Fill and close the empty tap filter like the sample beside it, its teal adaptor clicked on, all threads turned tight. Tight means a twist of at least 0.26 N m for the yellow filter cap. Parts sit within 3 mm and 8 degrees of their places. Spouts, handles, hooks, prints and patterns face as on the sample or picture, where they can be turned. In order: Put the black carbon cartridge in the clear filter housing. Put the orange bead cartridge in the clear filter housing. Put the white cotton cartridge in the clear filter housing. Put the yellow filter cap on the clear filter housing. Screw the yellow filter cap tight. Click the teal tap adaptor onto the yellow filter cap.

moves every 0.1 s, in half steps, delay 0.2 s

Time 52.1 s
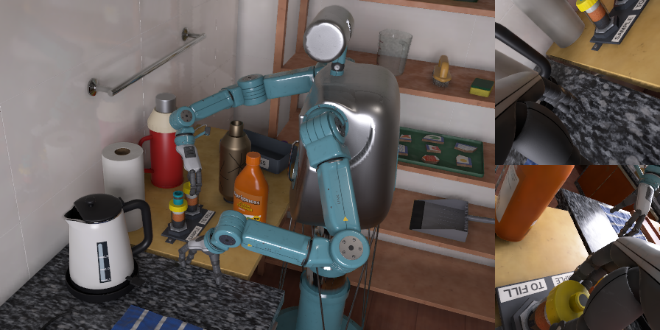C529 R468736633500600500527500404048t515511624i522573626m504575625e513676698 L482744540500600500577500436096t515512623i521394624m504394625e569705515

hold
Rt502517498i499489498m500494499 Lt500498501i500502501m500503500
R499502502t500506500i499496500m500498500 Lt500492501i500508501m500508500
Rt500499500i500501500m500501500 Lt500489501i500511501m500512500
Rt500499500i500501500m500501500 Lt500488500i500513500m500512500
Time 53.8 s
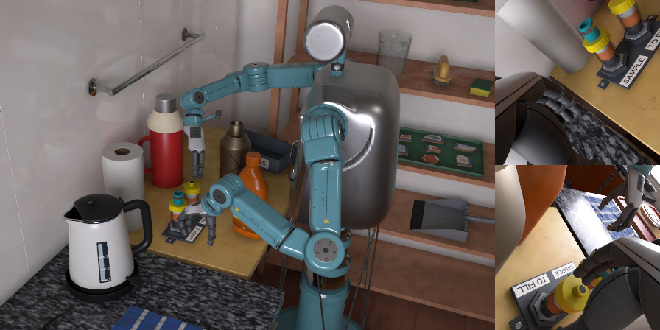C529 R472725648499600501509501400073t515503625i521591625m504591626e518670719 L478732566501600501581500441066t515493625i521412626m504412625e554708516

R521514617499510498500 L475468603e406522562
R522528614 L475468603504500499500e409520574
R527538609 L478474604
R536548604 L483484607
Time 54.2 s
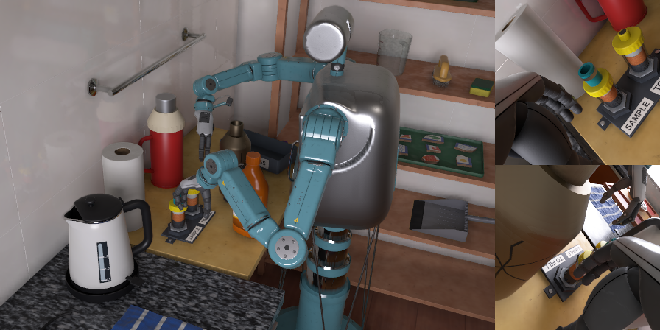C529 R476723669500600500498500400073t515503625i521591625m504591626e531669738 L473726585502600502582499443068t515494625i521412626m504412625e533712526

R545554597 L486494610502500499500
R551560591 L488502610
R552562581e559512531 L492514602502498499500
R549564569502502499500e550512523 L495522593
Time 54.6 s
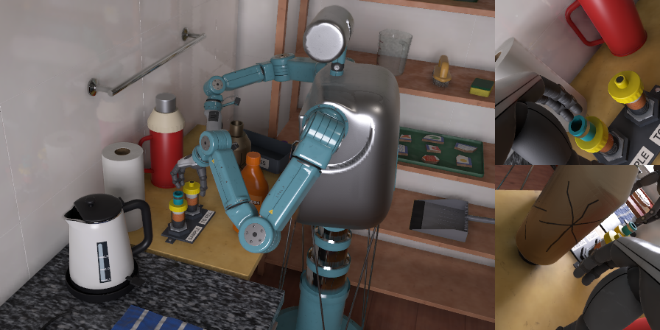C529 R483732692500600499496499400073t515503625i521591625m504591626e544672749 L469722608503600503582499443068t515495625i521412626m504412625e517715545

R539564549e539514514 L497532576501498502500
R526564534500504500500e522520504 L498540557501498502500
R513560517500502500500e507522496 L501546531
R504552505 L501546510
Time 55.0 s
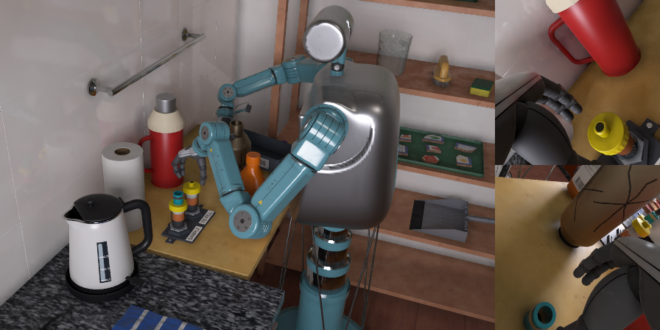C529 R493745708500600500496500400073t515503625i521591625m504591626e555676754 L467725629504600504583499444068t515495625i521412625m504412625e513717561

R499538498 L500534500
R499524498 L500524500
R500512500 L500512500
hold
